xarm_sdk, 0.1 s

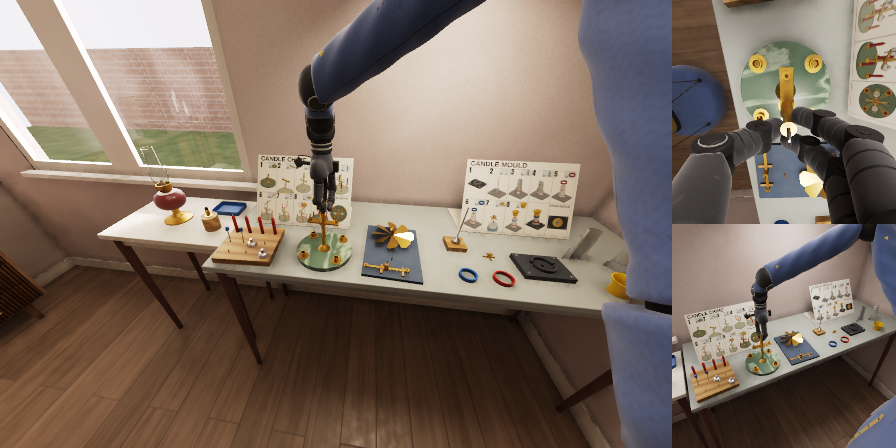R 781 -55 1006, 0 -1 -100, 92 -40 0, 1, tips 0 -11 177, 15 17 178, -15 7 178. Base. Head -7 34. Camera 144 -15 1375, 82 -10 -57, -12 -99 0
arm.set_servo_cartesian([781.1, -54.8, 1006.1, 179.7, 0.4, 66.4])
arm.set_gripper_position(4)
arm.move_thumb(0.0, -11.2, 176.5)
arm.move_index(15.2, 17.2, 178.3)
arm.move_middle(-15.2, 6.9, 178.1)
base.move(0.0, 0.0, 0.0)
head.move(-7.1, 34.4)

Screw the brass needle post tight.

arm.set_servo_cartesian([781.1, -54.6, 1006.6, 179.8, 0.4, 63.5])
arm.set_gripper_position(0)
arm.move_thumb(0.0, -7.3, 174.5)
arm.move_index(15.2, 11.2, 176.8)
arm.move_middle(-15.2, 3.5, 176.6)
